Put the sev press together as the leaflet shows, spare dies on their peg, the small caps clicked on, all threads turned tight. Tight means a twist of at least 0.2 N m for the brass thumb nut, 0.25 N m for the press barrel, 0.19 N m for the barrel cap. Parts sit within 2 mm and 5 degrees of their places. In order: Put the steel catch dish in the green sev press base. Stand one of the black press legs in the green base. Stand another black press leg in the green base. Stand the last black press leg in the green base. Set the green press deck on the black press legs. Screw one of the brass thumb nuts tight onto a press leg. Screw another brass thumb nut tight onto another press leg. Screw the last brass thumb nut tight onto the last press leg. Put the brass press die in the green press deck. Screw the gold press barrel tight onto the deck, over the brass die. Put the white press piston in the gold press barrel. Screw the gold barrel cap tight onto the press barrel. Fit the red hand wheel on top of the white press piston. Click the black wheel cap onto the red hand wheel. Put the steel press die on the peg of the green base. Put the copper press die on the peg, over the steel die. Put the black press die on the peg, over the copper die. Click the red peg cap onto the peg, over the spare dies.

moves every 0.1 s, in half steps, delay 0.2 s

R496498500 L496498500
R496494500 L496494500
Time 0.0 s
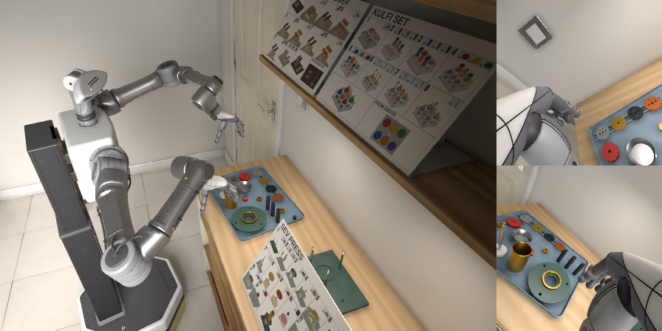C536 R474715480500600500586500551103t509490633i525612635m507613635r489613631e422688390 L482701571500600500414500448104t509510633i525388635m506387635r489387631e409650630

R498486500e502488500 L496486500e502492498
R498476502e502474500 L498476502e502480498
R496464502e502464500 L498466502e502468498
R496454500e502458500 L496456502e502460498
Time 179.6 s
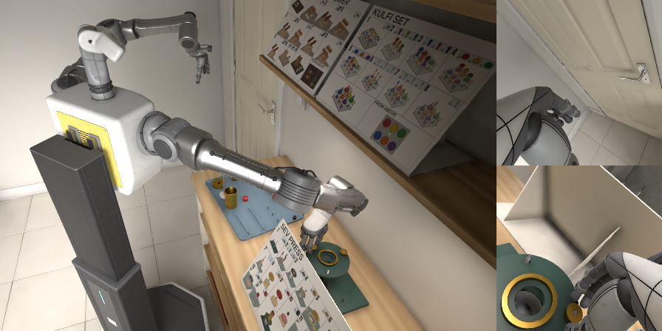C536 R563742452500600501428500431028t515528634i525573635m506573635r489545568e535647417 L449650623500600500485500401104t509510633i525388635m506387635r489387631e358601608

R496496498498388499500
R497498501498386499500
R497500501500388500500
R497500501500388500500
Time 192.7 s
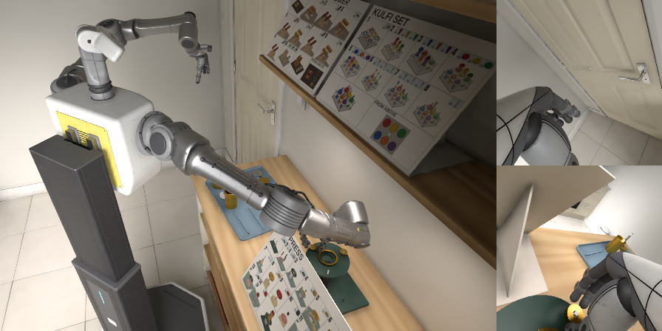C536 R562742452501600501411500545027t515528633i526571635m507571635r489546561e526650401 L449650623500600500485500401104t509510633i525388635m506387635r489387631e358601608

R496498498497436501500t500501500i500501500m500501500r500498504
Rr500499506
R495496497r500499506
Rt500501501r500499506
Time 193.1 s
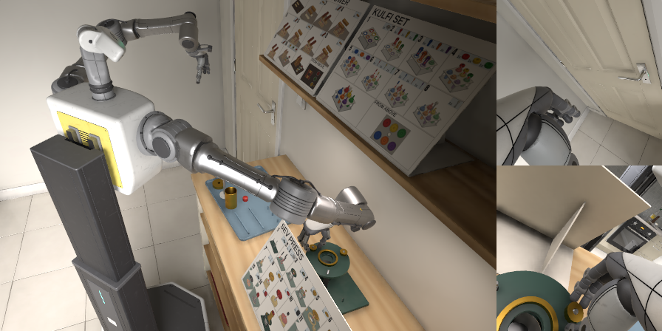C536 R563743452500600500400500490028t515528633i526571635m507572635r489545563e532651411 L449650623500600500485500401104t509510633i525388635m506387635r489387631e358601608

R497498501500500500500i500501500
R497498501r500499503
Rt500502500i500497500m500497500
R496496498500502500500t501505500m500496500
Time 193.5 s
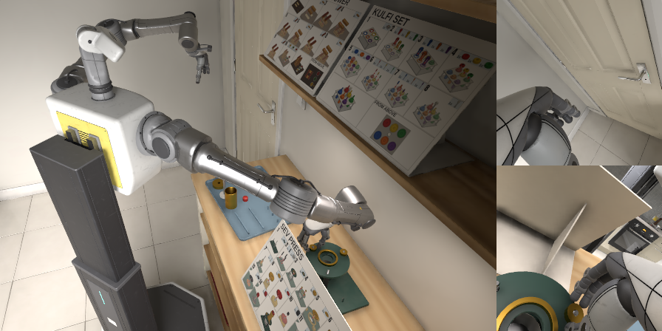C536 R563743452500600500401500490027t515529634i526572635m507572635r489544570e532651412 L449650623500600500485500401104t509510633i525388635m506387635r489387631e358601608

R496496498500504500500t501505500i500496500m500496500
R496498498500506500500t500500499i500496500m500496500
R496498500500506500500t500499499i500496500m500496500
R496498498500506500500i500496500m499500500
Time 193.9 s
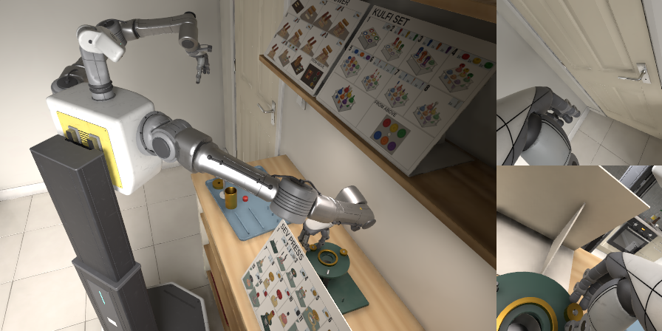C536 R563742452500600500400500492022t515530635i526569635m507569635r489544571e532651412 L449650623500600500485500401104t509510633i525388635m506387635r489387631e358601608

R496498498501520498500t501507499i499498499m499498499
R498498499501546498500t502520495i498492497m499492496r500500498
R496498498500566500500t503531490i497487495m500486494r500500497
R496498498500574500500t502525492i498488496m500489496r500500497
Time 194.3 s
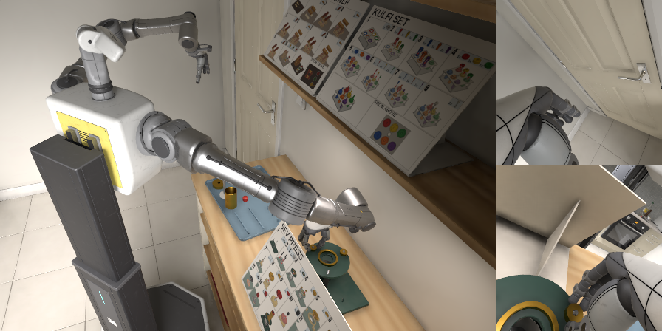C536 R563743452500600500400500503020t515530634i526566635m506567635r489544571e531651411 L449650623500600500485500401104t509510633i525388635m506387635r489387631e358601608

R496496500500576500500t502528490i497486495m500489495r500500497
R495498497501576498500t503531487i497484494m499488494r500500497
R494498494503560499500t503533486m499488494r500500497e471500457
R493498492502532501500t503533486i497483493m499492496r500500497e481506476
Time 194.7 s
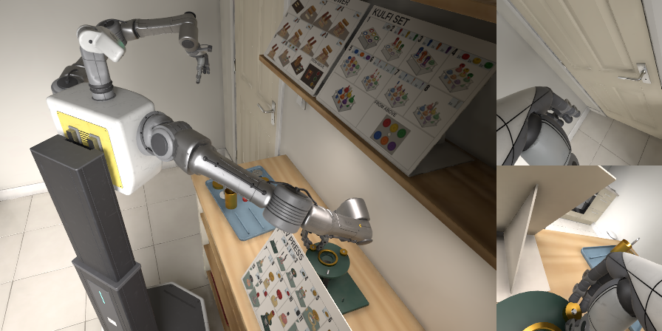C536 R563742453500600499415500552016t516532634i526566635m507563634r489544567e527650403 L449650623500600500485500401104t509510633i525388635m506387635r489387631e358601608

R490498493t503533486m499493497r500501497
Rt503533486i496482493r500501497
Rt503532486
Rt503532486r500501498
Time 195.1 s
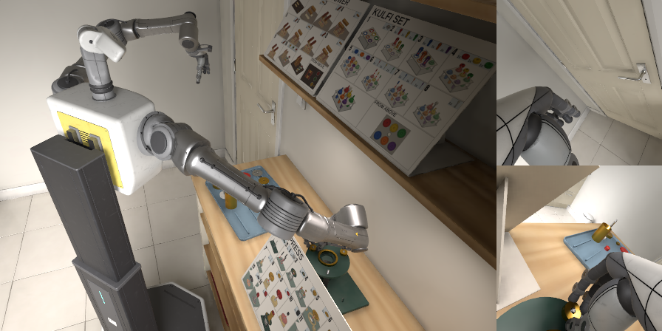C536 R564743453500600500427500568014t516533634i527567635m506561632r489544563e524650398 L450650623500600500485500401104t509510633i525388635m506387635r489387631e358601608

Rt503532486m500495498
Rt503532486r500501499
Rt503532486r500501499
Rt503532486
Rt503532486
R495496497500500500500t503532486
Rt503532486
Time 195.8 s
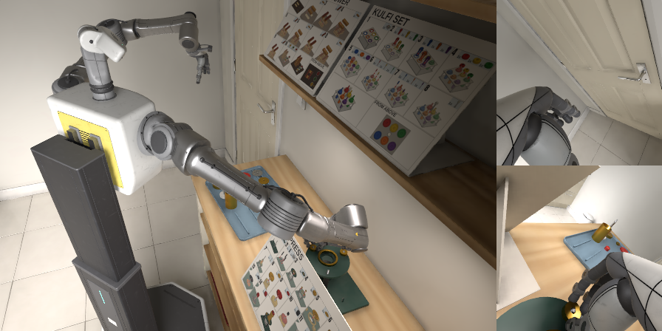C536 R564742453500600501426500568014t516533634i527567635m506560633r489546560e524650398 L450650623500600500485500401104t509510633i525388635m506387635r489387631e358601608

Rt502532486i495480492m500496498
Rt502531487
R496496500500500500500t502531487m501496499
Rt502531487
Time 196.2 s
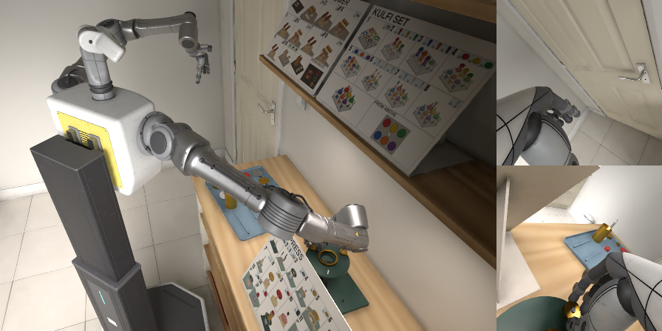C536 R564742453500600501426499567014t516534633i527568635m506560633r489546560e524650398 L449650623500600500485500401104t509510633i525388635m506387635r489387631e358601608

Rt502531487m500497499
Rt502531487
Rt502531487
R496496500500500500500t502531487
Rt502531487
Rt502531486
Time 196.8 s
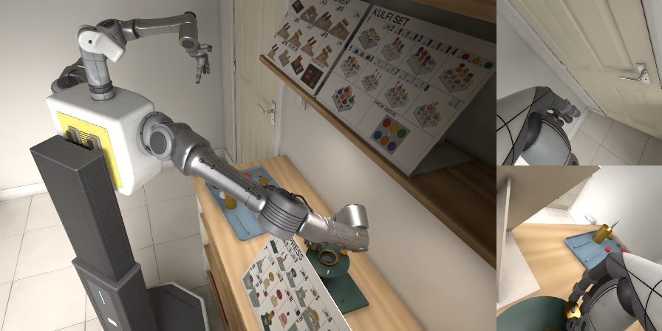C536 R564742453500600501425499567014t516534633i527568635m506560633r489546560e524651399 L449650623500600500485500401104t509510633i525388635m506387635r489387631e358601608

Rt502531486
Rt501520493i497487495m500498499
R497496501t500503499i499498499m500499500
Rt500499500i500501500m500501500
hold
Rt500500499i500501500m500502500
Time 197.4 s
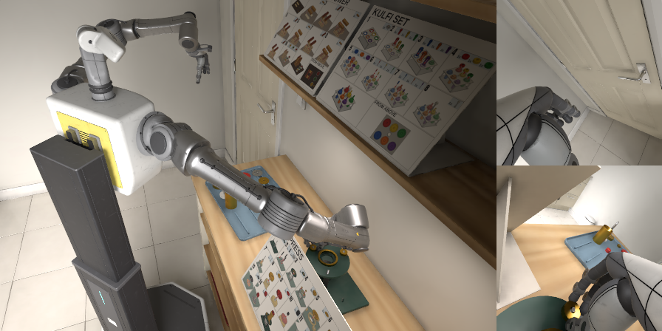C536 R564742453499600501425499566016t516533634i527569635m506560633r489546560e524651399 L449650623500600500485500401104t509510633i525388635m506387635r489387631e358601608

Rt500500499m500502500
Rt500497500i500504500m500504500
R496498498t499496501i499504500m500508501r500498504
Rt499497501i499503500m500508502r500499506
Ri499500500m501506502r500499507
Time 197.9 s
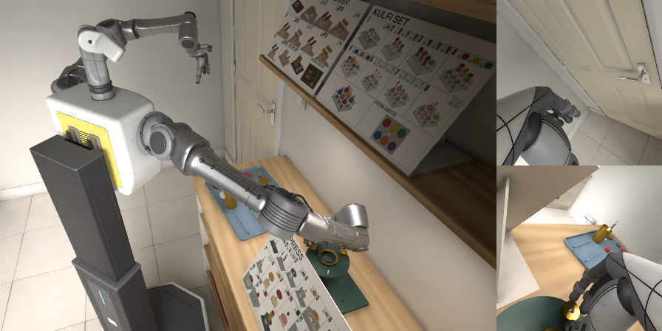C536 R564742454499600501425499567020t515531633i527571635m506563633r489546560e524651399 L449650623500600500485500401104t509510633i525388635m506387635r489387631e358601608

Rt500499501m501504501r500499506
Rr500499505
Ri500499500
Rt500498500
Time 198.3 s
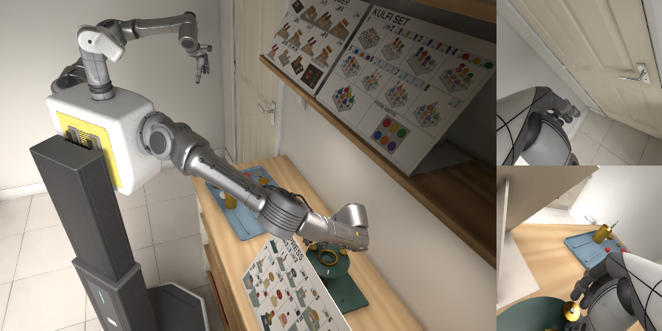C536 R564742454500600501425499567027t515529634i526574635m507571635r489544568e524651399 L449650623500600500485500401104t509510633i525388635m506387635r489387631e358601608

hold
R495488497498502499500t499495500i500502500m500502500
R491466495498504499500t499492501i500504500m500504501
R480454508498498499500m500504500
R464464537500482500500t500498500m500502500
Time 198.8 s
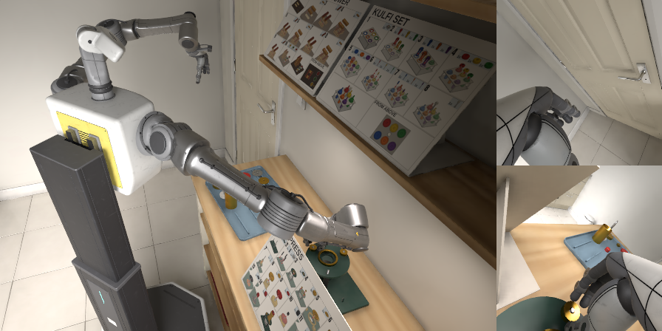C536 R564742453500600500426499567028t515529634i526573635m507573635r489544571e524650398 L449650623500600500485500401104t509510633i525388635m506387635r489387631e358601608

R453484568500468500500t500501500
R449500582502462501500
R448508584502462501500t500501500
R449510582500462500500
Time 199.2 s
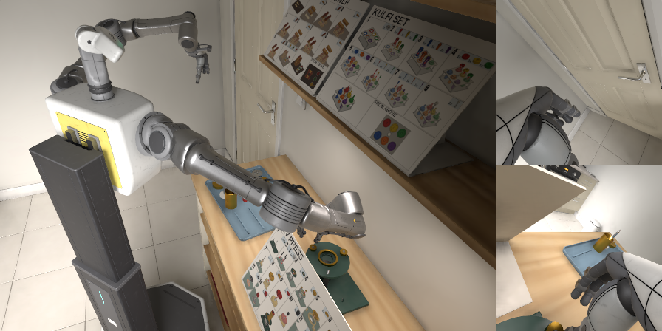C536 R558736460501600500419501559037t514523635i526577635m507577635r489544571e526644399 L449650623500600500485500401104t509510633i525388635m506387635r489387631e358601608

R448508581500462500500
R445508582502460501500
R445508582502460501500
R447508583500462500500
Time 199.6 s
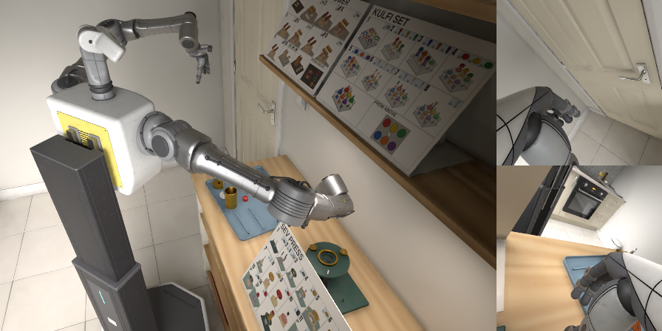C536 R548738477501600500406501534036t514524635i526577635m507577635r489544571e531650409 L450650623500600500485500401104t509510633i525388635m506387635r489387631e358601608

R448508584499462502500
R448510584499462502500
R448510581500462500500
R448510581500462500500
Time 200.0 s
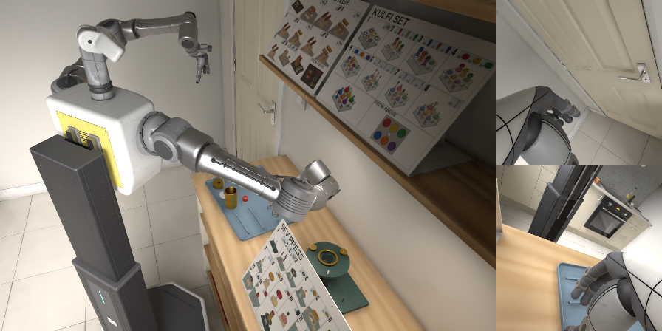C536 R537740494500600500400500507036t514524635i526577635m507577635r489544571e535660424 L449650623500600500485500401104t509510633i525388635m506387635r489387631e358601608

R445508582500460500500
R447510583500460500500
R447510583501462498500
R448510581500462500500
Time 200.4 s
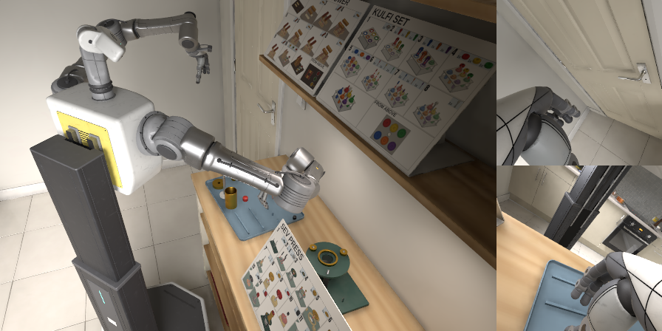C536 R527743511500600500402500479036t514524635i526577635m507577635r489544571e537669442 L449650623500600500485500401104t509510633i525388635m506387635r489387631e358601608

R448510581500462500500
R448510581500462500500
R447510583501462498500
R447508583501462498500
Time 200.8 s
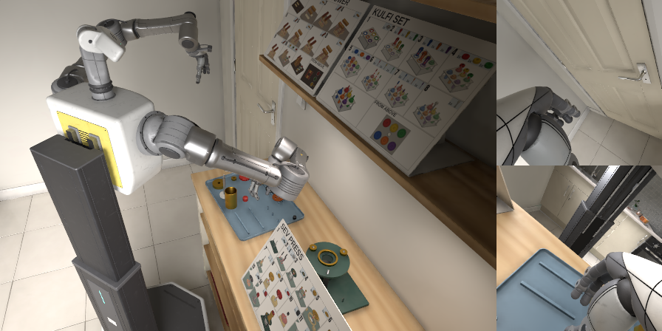C536 R517746528500600499412499453036t514524635i526577635m507577635r489544571e535675464 L449650623500600500485500401104t509510633i525388635m506387635r489387631e358601608

R445508582501462498500
R446510580500460500500
R446510580500460500500e443494615
R448510581503462499500e441480618
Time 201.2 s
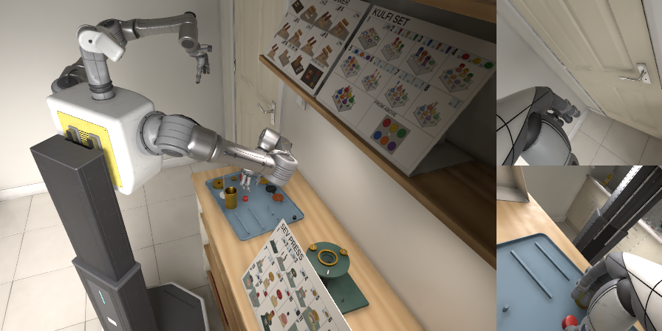C536 R507748546500600500428500430036t514524635i526577635m507577635r489544571e529678486 L449650623500600500485500401104t509510633i525388635m506387635r489387631e358601608

R448508581503462499500
R448510581501462498500
R448510581501462498500
R449512579503462499500
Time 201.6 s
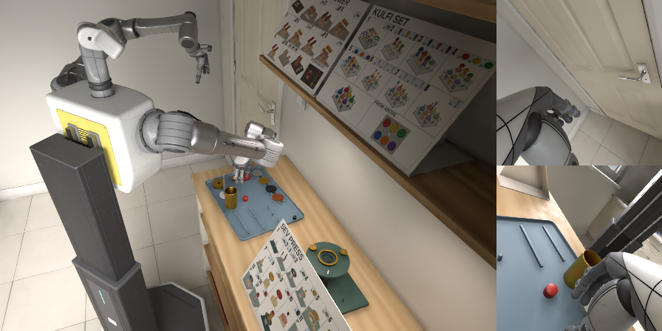C536 R496751563499600499450499413036t514524635i526577635m507577635r489544571e517675509 L449650623500600500485500401104t509510633i525388635m506387635r489387631e358600609

R454518569503466499500
R468530547503476499500
R482532525501486498500
R494518506
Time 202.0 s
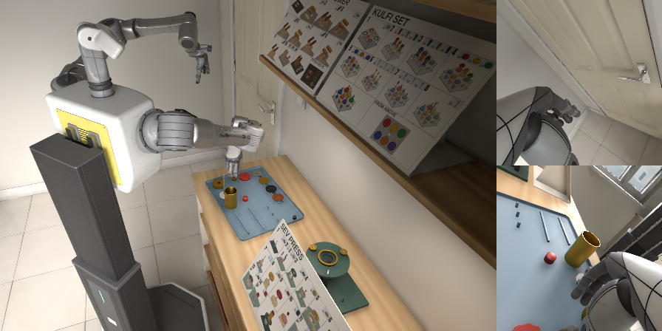C536 R486754579499600499475499403036t514524635i526577635m507577635r489544571e499673529 L449650623500600500485500401104t509510633i525388635m506387635r489387631e358600609

R499504497
hold
hold
hold
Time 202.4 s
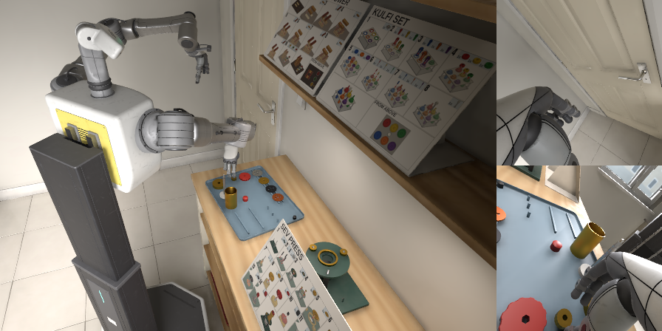C536 R484759583500600499481499402036t514524635i526577635m507577635r489544571e490673534 L449650623500600500485500401104t509510633i525388635m506387635r489387631e358600609

hold
R499498493
R500496491
hold
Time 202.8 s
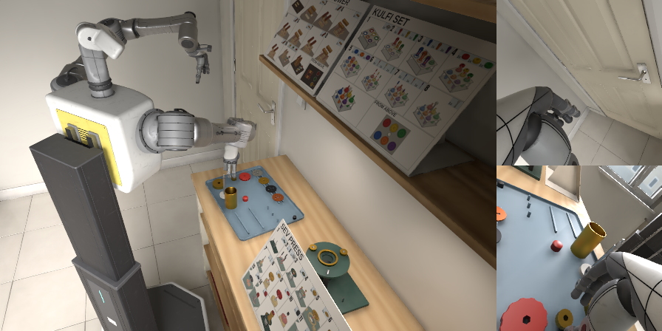C536 R484759583500600499481499402036t514524635i526577635m507577635r489544571e491673534 L449650623500600500485500401104t509510633i525388635m506387635r489387631e358600609

hold
hold
R497518496
R497536496
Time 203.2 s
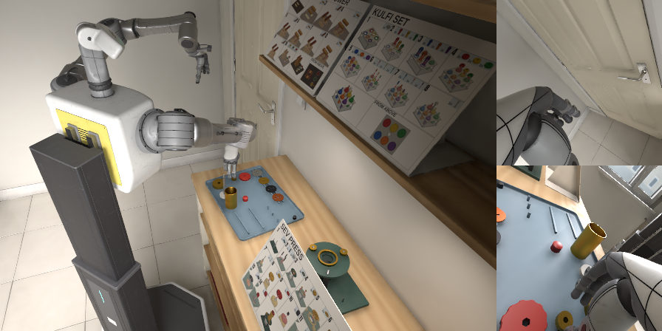C536 R484759582500600499481499402036t514524635i526577635m507577635r489544571e492673533 L449650623500600500485500401104t509510633i525388635m506387635r489387631e358600609

R498538495
R499528497
R500514496
R498502495
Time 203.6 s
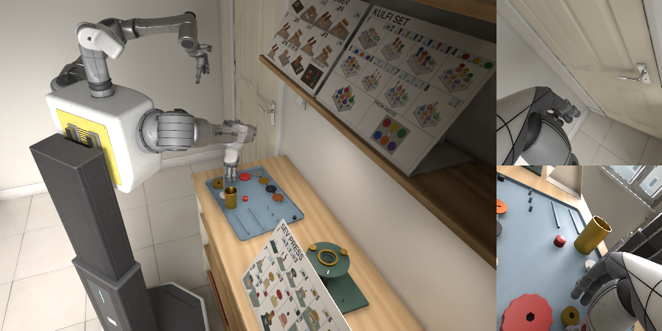C536 R484765582500600499481499402036t514524635i526577635m507577635r489544571e486675535 L449650623500600500485500401104t509510633i525388635m506387635r489387631e358600609

hold
hold
hold
Rt500501499
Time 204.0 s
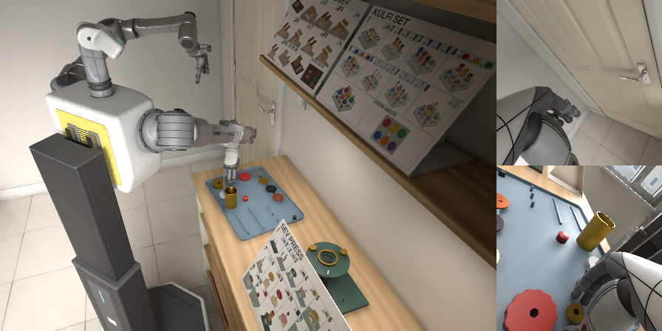C536 R484767583500600499481499402036t514524635i526577635m507577635r489544571e483676536 L449650623500600500485500401104t509510633i525388635m506387635r489387631e358600609

Rt501505500i500496500m500497500
Rt501506500i500495500m500495500
Rt501504500i500495500
Rt501505500i500495500m500495500
Rt501505500i500495500m500495500
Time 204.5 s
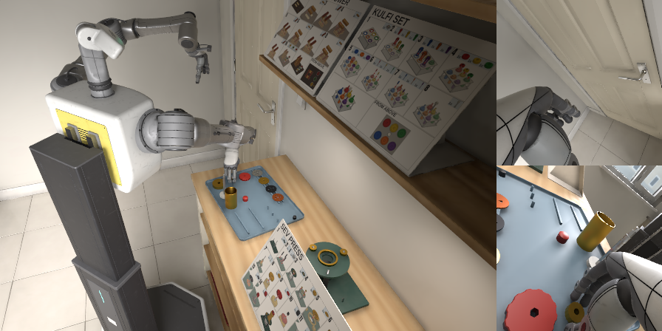C536 R484767583500600500481500402028t515528634i526573636m507573635r489544571e483676536 L449650623500600500485500401104t509510633i525388635m506387635r489387631e358600609

Ri500494500m500495500
Rt500500499i500497500m500495500
Rt500502500m500499500
Rt501508498i499496499m500498499
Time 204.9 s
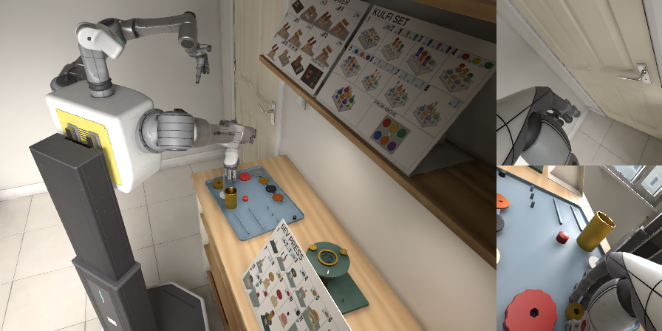C536 R484767583500600500481500402020t515531635i526568636m507568635r489544571e483676536 L449650623500600500485500401104t509510633i525388635m506387635r489387631e358600609

Rt502515497i499494498m500497498r500500497
Rt502517495i498493497m499494497
Rt501516495r500500497
R499484493t501515496i498491498r500500497
R501458489t501514496m500494498r500500497
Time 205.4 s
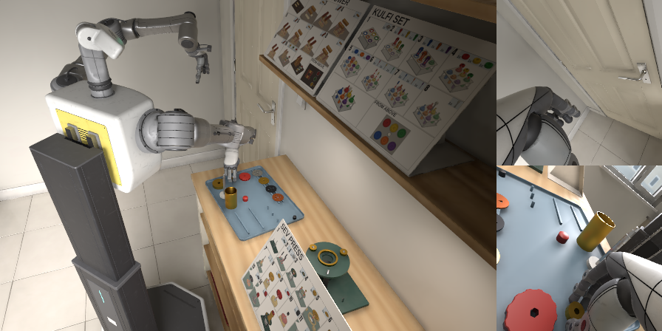C536 R484767583500600499481499402018t516533634i526568635m507567635r489544568e483676536 L449650623500600500485500401104t509510633i525388635m506387635r489387631e358600609

R511436474502498501500t501514496i499490497r500500497
R527426449502494501500t501514496r500501497
R543434423500492500500t501515496r500501497
R552448407499490502500t501515496r500501497e603472430
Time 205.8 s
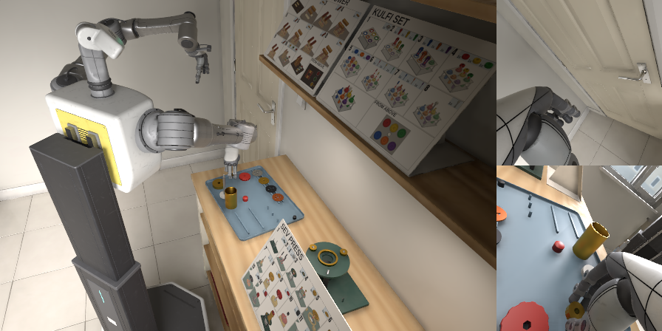C536 R486758580500600501482501402017t516533634i526567636m506567635r489544564e493674532 L449650624500600500485500401104t509510633i525388635m506387635r489387631e358600609

R554466399497488501500t501515496i498492498r500501498e592460434
R555476398497488501500t501515496e581458434
R555482398496488503500t501515496r500501499
R556484396496488503500t500514496i498491497
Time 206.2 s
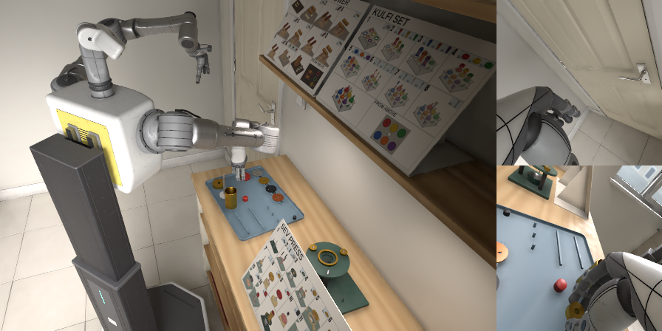C536 R496749561501600501490502401017t516533634i526567636m506567635r489546561e517668516 L449650623500600500485500401104t509510633i525388635m506387635r489387631e358600609

R557484397497488501500t500514496
R557486397497488501500t500514496
R557486397497488501500t500515496
R556484396497488501500t500515496
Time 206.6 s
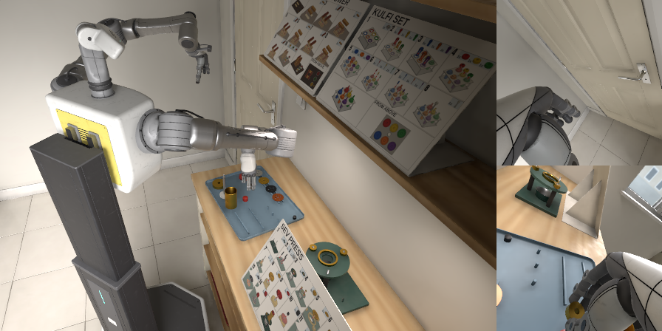C536 R508746541500600501499501400018t516533634i526567636m506567635r489546560e531661499 L449650623500600500485500401104t509510633i525388635m506387635r489387631e358600609

R555484398498488499500t500515496
R554484399498488499500t500515496
R554484399497488501500t500515496
R554484399497488501500t500515496
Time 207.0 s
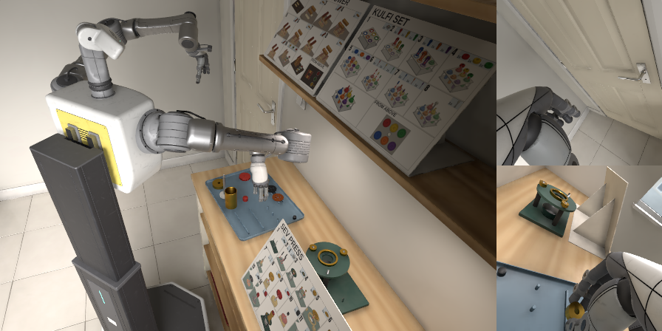C536 R520744520500600501508501400018t516533634i526567636m506567635r489546560e540654480 L449650623500600500485500401104t509510633i525388635m506387635r489387631e358600609

R555484398498488499500t500515496
R554484399500488500500t500515496
R554484399500488500500t500515495
R554484399498488499500t500515495
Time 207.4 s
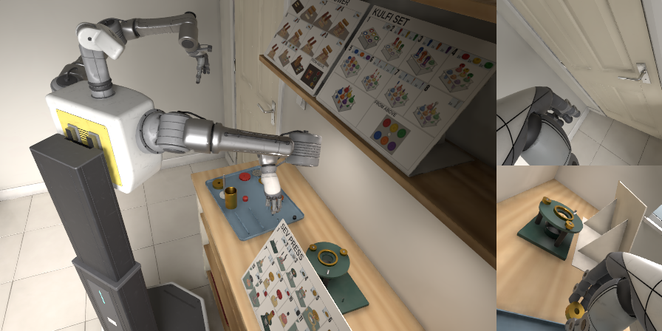C536 R531741499500600500516500401018t516533634i526567636m506567635r489546560e544644462 L449650623500600500485500401104t509510633i525388635m506387635r489387631e358600609

R555484398498488499500t499515496
R554482399498488499500t499514496
R554482399500488500500t499514496
R551484400500486500500t499515496
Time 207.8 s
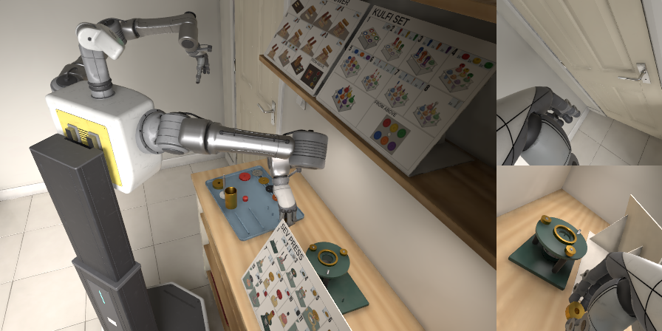C536 R543738478500600500525500403018t516533634i526567636m506567635r489546560e544633444 L449650623500600500485500401104t509510633i525388635m506387635r489387631e358600609

R552484399501486498500t499515496
R555484398499488497500t499515496
R555482398498488499500t499515496
R554482399500488500500t499515496
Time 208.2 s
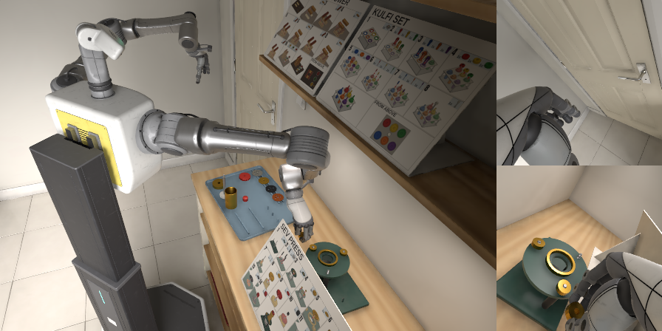C536 R554736458500600501534501406018t516533634i526567636m506567635r489546560e541622429 L449650623500600500485500401104t509510633i525388635m506387635r489387631e358600609

R551484400500488500500t499515496
R553488401501488498500t499515496
R544500414499490497500t499515496
R531514437499492497500t499515495
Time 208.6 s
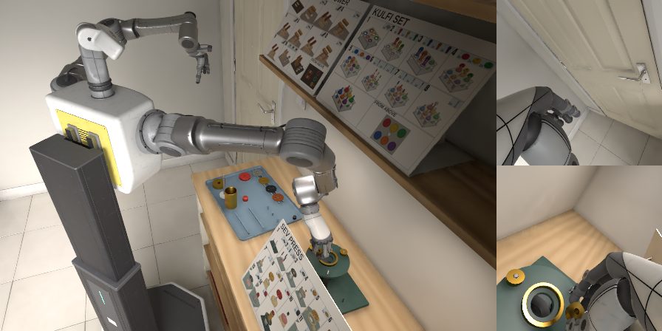C536 R566733437499600500542500409018t516533634i526567636m506567635r489546560e535612419 L449650623500600500485500401104t509510633i525388635m506387635r489387631e358600609

R517520464t498515495
R506510485500498500500t498515496
Rt498514496
Rt498514496
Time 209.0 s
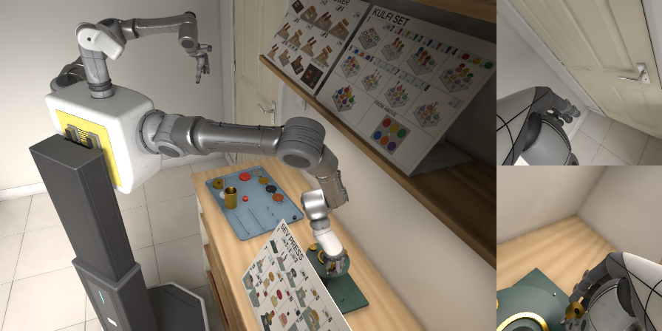C536 R573736426500600500547500411018t516533634i526567636m506567635r489546560e534610417 L449650623500600500485500401104t509510633i525388635m506387635r489387631e358600609

Rt498515496
R498498499t498515496
R498500499t498515496
R497504501t498515496
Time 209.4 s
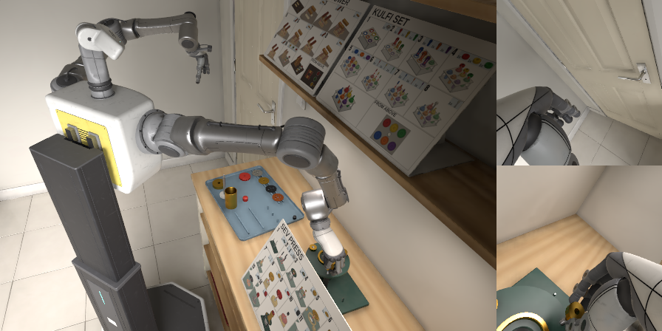C536 R572736426500600500547500412018t516533634i526567636m506567635r489546560e534610417 L449650623500600500485500401104t509510633i525388635m506387635r489387631e358600609

R496508503t498515496
R496514503t498515496
R496518500t498515496
R496520500t498515495
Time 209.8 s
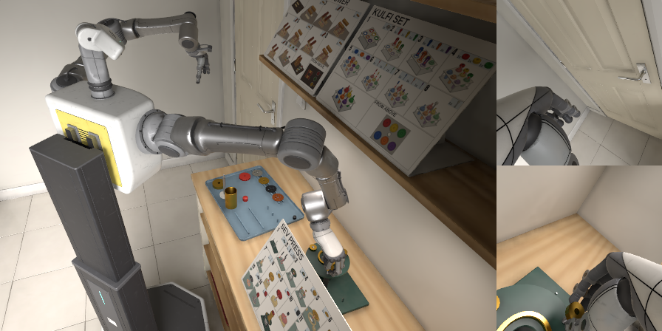C536 R573738426500600500547500412018t516533635i526567636m506567635r489546560e534611417 L449650623500600500485500401104t509510633i525388635m506387635r489387631e358600609

R496518500t497515495
R498512499t497515496
Rt497515496
Rt497515496
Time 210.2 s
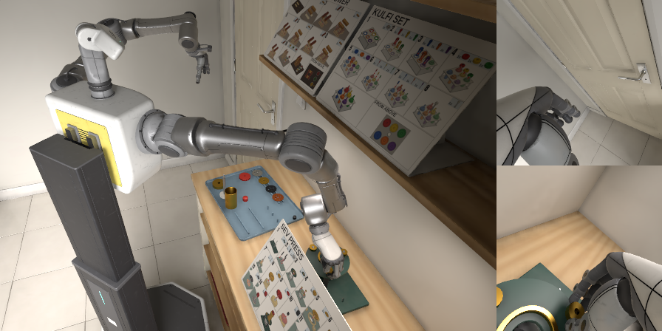C536 R572742427500600500547500412018t516533634i526567636m506566635r489546560e536615418 L449650623500600500485500401104t509510633i525388635m506387635r489387631e358600609

Rt497516495i499493498
R498498499500506500500t498518494i499492497m500494497
R498498499500542500500t498522493i498490497m500492497
R499498497500582500500t498522493
R499498497500604500500t498522493
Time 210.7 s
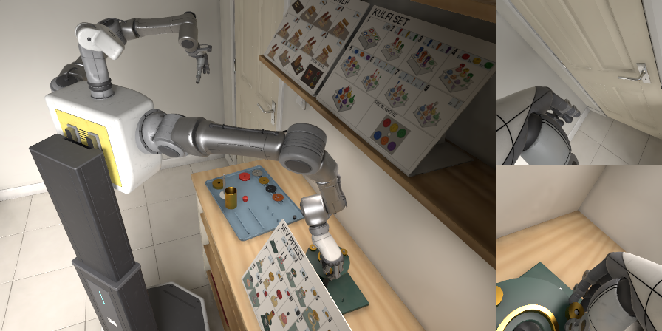C536 R572742426500600500545500411017t516532634i526566635m506566635r489546560e536616419 L449650623500600500485500401104t509510633i525388635m506387635r489387631e358600609

R499498497500608500500t498523492
R499498497500608500500t498523492
R499498497500610500500t498522492i498489496
R499498497501610498500t498522492
